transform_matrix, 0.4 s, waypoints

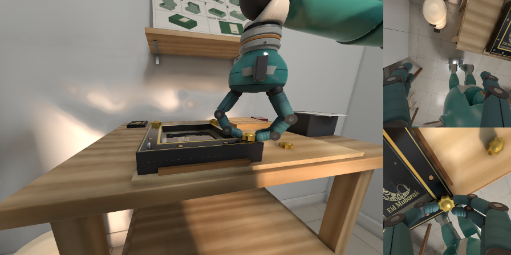R 353 -224 850, 0 -1 -100, -64 -77 1, 22, tips 0 -22 130, 12 18 131, -12 15 131. L 359 192 1070, 0 0 -100, 0 -100 0, 126, tips 0 75 145, 12 -74 147, -12 -74 147. Base. Camera 178 -35 926, 91 -36 -22, -37 -93 0
right matrix: 0.770 -0.638 -0.004 0.353 -0.639 -0.770 -0.006 -0.224 0.001 0.006 -1.000 0.850; gripper: 0.022; thumb: 0.000 -0.022 0.130; index: 0.012 0.018 0.131; middle: -0.012 0.015 0.131
left matrix: 1.000 0.000 0.000 0.359 0.000 -1.000 0.000 0.192 0.000 0.000 -1.000 1.070; gripper: 0.126; thumb: 0.000 0.075 0.145; index: 0.012 -0.074 0.147; middle: -0.012 -0.074 0.147
base: 0.000 0.000 0.000

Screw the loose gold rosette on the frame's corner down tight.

right matrix: -0.008 -1.000 -0.006 0.354 -1.000 0.008 0.000 -0.223 0.000 0.006 -1.000 0.850; gripper: 0.004; thumb: 0.000 -0.013 0.126; index: 0.012 0.011 0.128; middle: -0.012 0.008 0.128
left matrix: 1.000 0.001 0.000 0.359 0.001 -1.000 0.000 0.192 0.000 0.000 -1.000 1.070
